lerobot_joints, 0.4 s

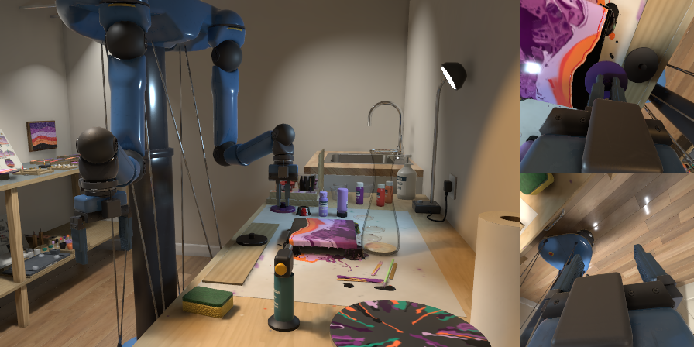R joints 45 9 104 0 -113 -45, 363 -499 132, 0 0 -100, 1 -100 0, 94. L joints -9 -9 121 12 -101 -43, 398 118 125, 14 -22 -96, -83 -56 1, 16. Torso joints 757. Base. Camera 1138 -967 426, -60 78 -15, 79 61 -1
{"right_j1.pos": 45.1, "right_j2.pos": 8.9, "right_j3.pos": 103.7, "right_j4.pos": 0.2, "right_j5.pos": -112.6, "right_j6.pos": -45.4, "right_grip.pos": 100, "left_j1.pos": -9.5, "left_j2.pos": -8.7, "left_j3.pos": 120.7, "left_j4.pos": 11.6, "left_j5.pos": -101.2, "left_j6.pos": -43.3, "left_grip.pos": 17, "t1.pos": 756.8, "forward.pos": 0.0, "left.pos": 0.0, "turn_left.pos": 0.0}

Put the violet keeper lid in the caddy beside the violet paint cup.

{"right_j1.pos": 45.1, "right_j2.pos": 8.9, "right_j3.pos": 103.7, "right_j4.pos": 0.2, "right_j5.pos": -112.5, "right_j6.pos": -45.3, "right_grip.pos": 100, "left_j1.pos": 11.9, "left_j2.pos": -11.8, "left_j3.pos": 127.7, "left_j4.pos": 10.9, "left_j5.pos": -105.2, "left_j6.pos": -42.3, "left_grip.pos": 0, "t1.pos": 756.9, "forward.pos": 0.1, "left.pos": 0.2, "turn_left.pos": 0.0}
